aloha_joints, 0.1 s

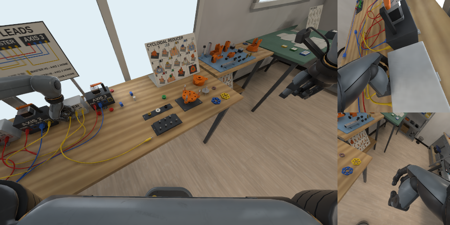R joints 95 122 -81 118 -91 90 -97, 416 -402 284, -1 25 -97, 41 -88 -23, 6, tips 17 30 107, 25 62 109, 6 44 75, -13 40 66. L joints 78 83 -113 60 -72 74 -48, 508 569 33, 28 -18 -94, 76 -55 33, 0, tips 12 -38 106, 25 -54 109, 6 -45 64, -14 -43 56. Torso joints 649. Base. Camera 122 -1 558, 63 1 -78, 1 -100 0
[1.363, 1.449, -1.966, 1.042, -1.259, 1.283, -0.841, 0.00, 0.012, -0.038, 0.106, 0.025, -0.054, 0.109, 0.006, -0.045, 0.064, -0.014, -0.043, 0.056, 1.652, 2.122, -1.411, 2.061, -1.583, 1.567, -1.692, 0.06, 0.017, 0.030, 0.107, 0.025, 0.062, 0.109, 0.006, 0.044, 0.075, -0.013, 0.040, 0.066, 0.649, 0.000, 0.000, 0.000]

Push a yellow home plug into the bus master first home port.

[1.355, 1.423, -1.960, 0.999, -1.245, 1.285, -0.864, 0.00, 0.019, -0.051, 0.098, 0.024, -0.038, 0.098, 0.006, -0.045, 0.064, -0.013, -0.042, 0.057, 1.650, 2.107, -1.411, 2.053, -1.586, 1.569, -1.686, 0.06, 0.018, 0.030, 0.108, 0.025, 0.062, 0.109, 0.006, 0.044, 0.074, -0.013, 0.040, 0.066, 0.649, 0.000, 0.000, 0.000]
